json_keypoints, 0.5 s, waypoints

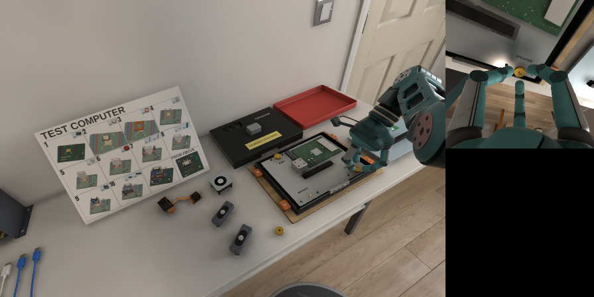R 411 35 54, 0 -1 -100, 63 -77 1, 27, tips 0 -22 152, 21 12 154, -16 9 151. Base. Camera -114 183 559, 65 36 -67, 37 -92 -13
{"arm": {"points": [410.5, 35.4, 174.1, 395.8, 52.6, 53.9, 425.4, 16.4, 54.2], "thumb": [0.0, -21.6, 152.1], "index": [21.3, 12.3, 154.4], "middle": [-16.3, 9.4, 151.2]}, "base": [0.0, 0.0, 0.000]}

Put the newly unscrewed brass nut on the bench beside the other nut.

{"arm": {"points": [409.6, 35.2, 175.1, 416.6, 57.8, 55.1, 403.6, 11.7, 55.2], "thumb": [0.0, -22.6, 152.2], "index": [19.2, 11.6, 152.5], "middle": [-20.0, 11.7, 152.3]}, "base": [0.0, 0.0, -0.001]}
